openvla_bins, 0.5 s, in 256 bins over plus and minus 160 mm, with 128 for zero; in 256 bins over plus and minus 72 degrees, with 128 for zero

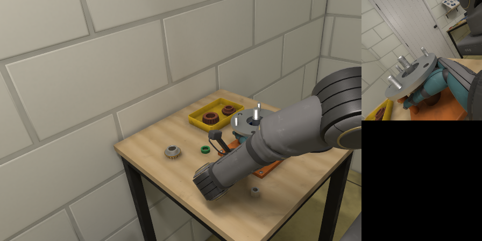R 193 31 753, 13 -42 90, 98 -5 -17, 81, tips 13 -11 103, 20 89 104, 5 89 105. Base. Camera 504, -12 -85 -51

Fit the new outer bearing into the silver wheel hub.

122 153 85 128 128 128 221 128 139 129 128 119 129 128 121 128 128 128 128
